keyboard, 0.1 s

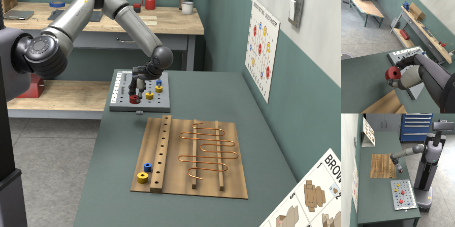R -98 597 1371, -19 98 -10, -46 0 89, 29, tips 13 17 105, 20 59 106, 6 59 105, -9 36 47. Base. Camera 689, 2 43 90, 100 -4 0

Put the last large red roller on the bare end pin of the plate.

> a4 f1 w20 x15
